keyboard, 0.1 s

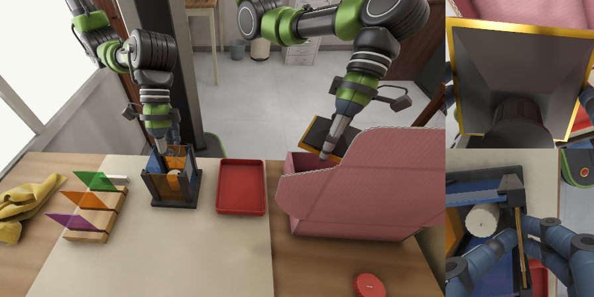R -153 413 381, 0 100 7, 8 -7 99, 0, tips 0 -9 146, 12 8 147, -12 8 147. L 229 346 339, 0 100 0, -57 0 -82, 107, tips 0 62 146, 12 -63 147, -12 -63 147. Base. Camera 547, -3 74 67, 100 4 0

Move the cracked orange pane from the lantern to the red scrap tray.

R> r3 x1 thumb 0 6 -3 index 0 -4 -2 middle 0 -4 -2 L> x15
